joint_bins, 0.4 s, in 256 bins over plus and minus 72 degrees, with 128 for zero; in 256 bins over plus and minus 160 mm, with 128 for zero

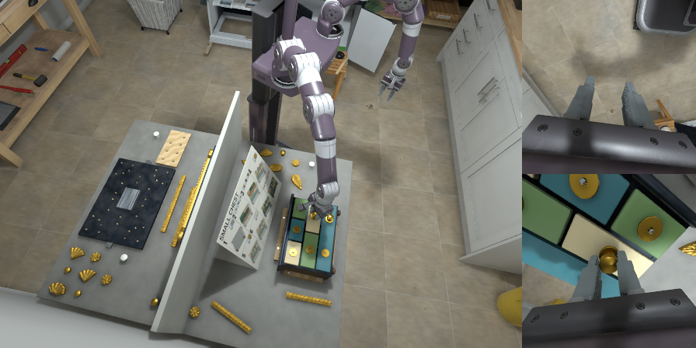R joints 41 68 20 51 0 40 -106, 450 -528 133, 1 -1 -100, -91 42 -1, 26. L joints 10 38 42 84 1 16 74, 422 248 150, 0 0 -100, -99 10 0, 41. Torso joints 934. Base. Camera 492 -1040 1255, -26 42 -87, 82 57 3

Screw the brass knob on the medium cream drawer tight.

128 129 127 127 127 129 209 0 128 128 128 128 128 128 128 112 128 128 128 128
